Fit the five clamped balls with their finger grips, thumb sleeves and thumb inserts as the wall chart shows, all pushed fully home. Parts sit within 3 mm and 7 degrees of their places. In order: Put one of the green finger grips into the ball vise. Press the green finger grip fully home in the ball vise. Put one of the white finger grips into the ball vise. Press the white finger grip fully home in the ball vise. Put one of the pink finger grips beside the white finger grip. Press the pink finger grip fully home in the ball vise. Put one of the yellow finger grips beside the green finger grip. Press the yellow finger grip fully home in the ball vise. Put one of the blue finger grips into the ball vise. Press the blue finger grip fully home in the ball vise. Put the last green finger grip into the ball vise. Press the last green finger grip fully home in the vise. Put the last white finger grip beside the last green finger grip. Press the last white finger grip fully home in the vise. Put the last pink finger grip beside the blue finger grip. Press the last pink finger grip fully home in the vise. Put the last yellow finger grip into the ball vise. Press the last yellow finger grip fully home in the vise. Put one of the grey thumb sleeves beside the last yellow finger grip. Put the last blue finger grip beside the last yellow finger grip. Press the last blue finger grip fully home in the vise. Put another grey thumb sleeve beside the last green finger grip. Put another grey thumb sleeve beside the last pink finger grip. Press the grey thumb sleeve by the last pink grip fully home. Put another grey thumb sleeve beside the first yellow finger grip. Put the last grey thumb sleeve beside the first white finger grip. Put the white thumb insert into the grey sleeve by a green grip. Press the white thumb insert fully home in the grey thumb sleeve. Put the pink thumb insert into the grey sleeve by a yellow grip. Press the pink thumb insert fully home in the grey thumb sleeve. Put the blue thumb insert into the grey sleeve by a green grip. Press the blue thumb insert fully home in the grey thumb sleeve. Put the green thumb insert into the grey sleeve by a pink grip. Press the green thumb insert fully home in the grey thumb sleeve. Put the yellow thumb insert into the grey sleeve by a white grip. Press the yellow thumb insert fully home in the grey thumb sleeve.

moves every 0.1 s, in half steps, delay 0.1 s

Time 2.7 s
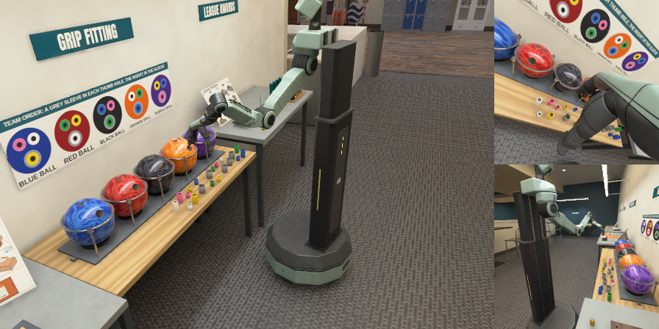C529 R435685640500600500422500563115t519487648i527625649m505626650r484626645e513669680

hold
B500500501
B500500504
B500500509
B500500514
B500500519
B500500523
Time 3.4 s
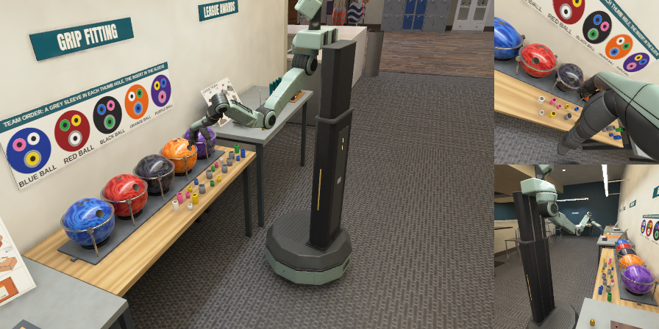C529 R437685636500600500421500561115t519487648i527625649m505626650r484626645e514669678

R501500498 B500500527
B500500530
B500500535
B500500539
B500500542
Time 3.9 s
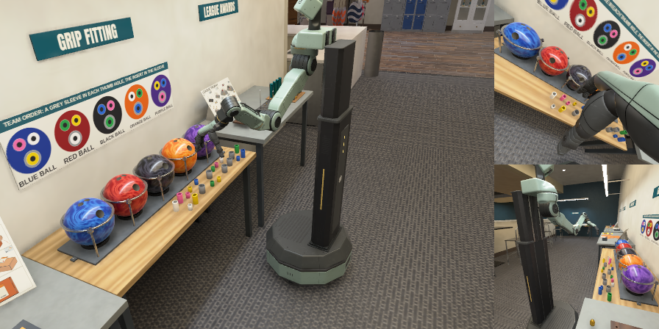C529 R450685618500600500414500550115t519487648i527625649m505626650r484626645e522669668

R503498499 B500500545
B500500549
B500500552
B500500555
B500500557
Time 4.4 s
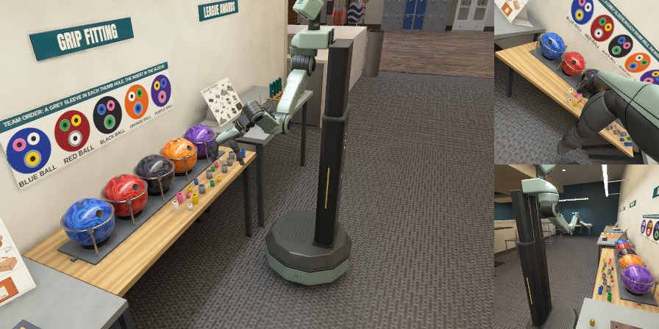C529 R474685594500600500406500533115t519487648i527625649m505626650r484626645e536668656

B500500560
B500500562
R502500501 B500500564
B500500565
B500500567
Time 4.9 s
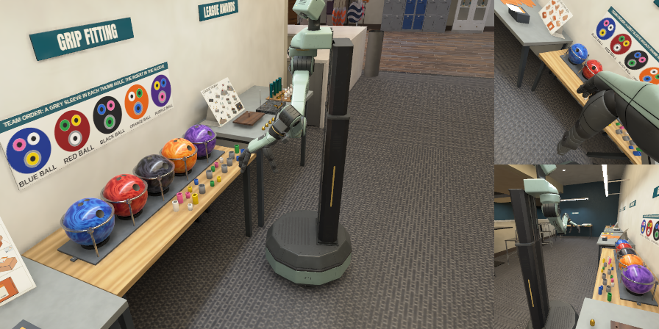C529 R511685571500600500400500510115t519487648i527625649m505626650r484626645e556669646

B500500568
R500500500 B500500569
B500500569
B500500569
B500500569
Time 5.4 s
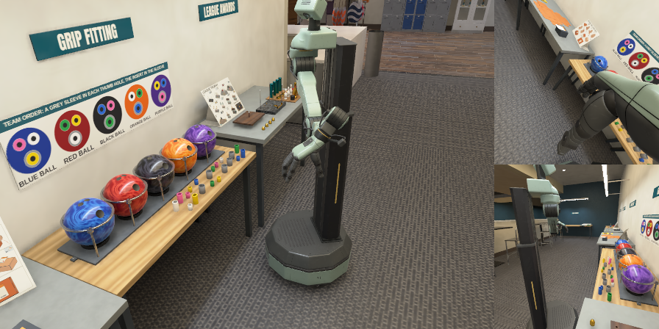C529 R551685557500600500401500486115t519487648i527625649m505626650r484626645e575668641

B500500569
B500500568
B500500567
B500500566
B500500565
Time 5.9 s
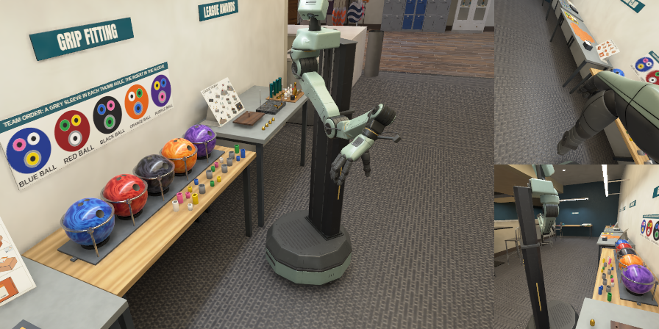C529 R599685553500600500408500460115t519487648i527625649m505626650r484626645e600668641

B500500563
B500500560
B500500559
B500500556
B500500553
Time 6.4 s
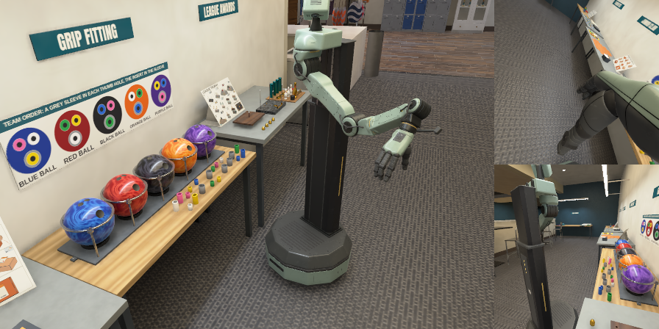C529 R642685561500600500421500439115t519487648i527625649m505626650r484626645e622668646

B500500550
B500500547
B500500543
R498500499 B500500540
B500500536
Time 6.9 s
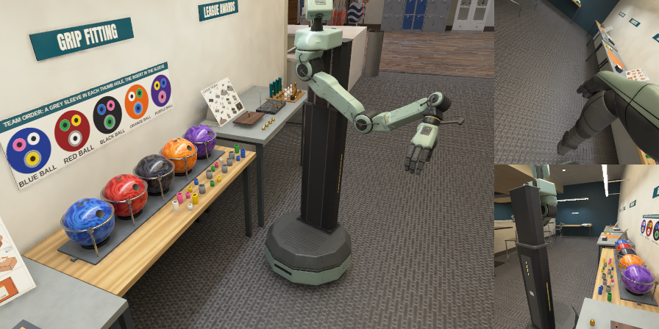C529 R673685574500600500434500425115t519487648i527625649m505626650r484626645e637668654

B500500532
R497498501 B500500528
B500500524
R498500499 B500500520
B500500516
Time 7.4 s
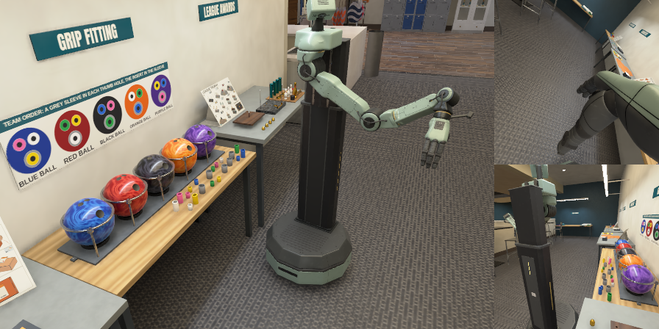C529 R691685586500600500443500418115t519487648i527625649m505626650r484626645e646669660

R498500499 B500500511
B500500506
hold
B504500501
B511500500
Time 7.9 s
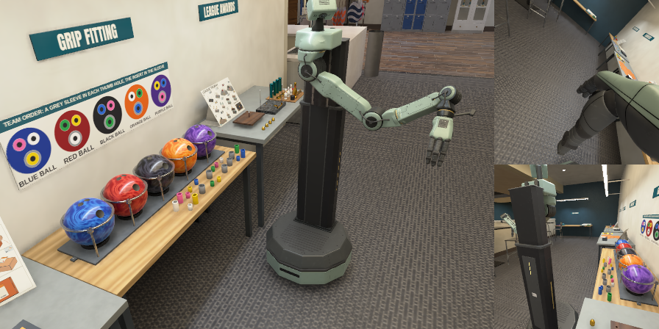C529 R697685589500600500446500416115t519487648i527625649m505626650r484626645e649669662

B518500500
B525500500
B532500500
B537500500
B543500500
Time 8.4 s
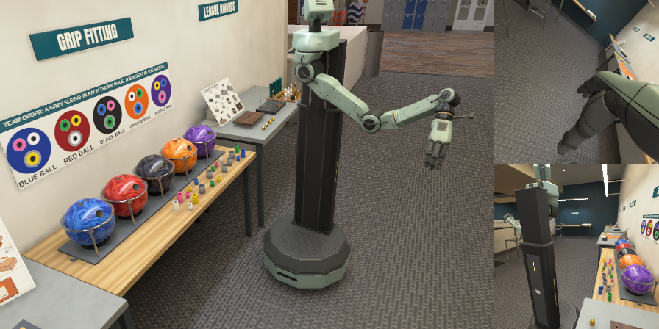C529 R691685580500600500447500415115t519487648i527625649m505626650r484626645e643669653

B548500500
B552500500
B556500500
B559500500
B561500500
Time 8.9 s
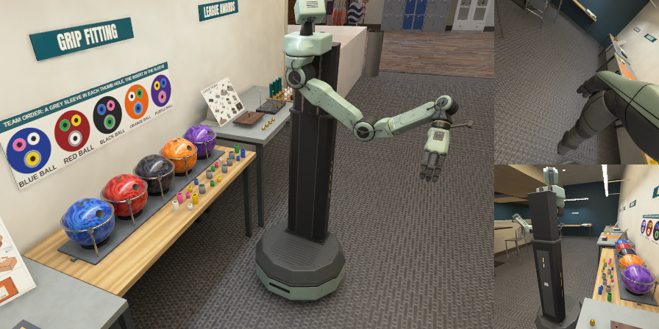C529 R676685557500600500447500415115t519487648i527625649m505626650r484626645e628669630

B561500501
B562500501
B562500500
B560500500
B558500500
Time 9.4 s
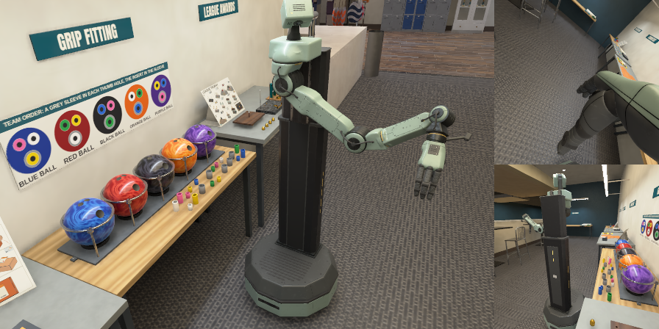C529 R658685528500600500447500415115t519487648i527625649m505626650r484626645e609669600

B555500500
B551500501
B547500501
B542500500
B536500500
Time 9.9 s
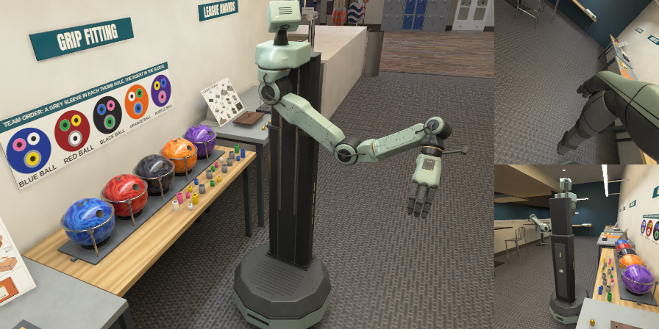C529 R641685500500600500447500415115t519487648i527625649m505626650r484626645e591669571

B531500500
B524500500
B517500500
B510500500
B503500499
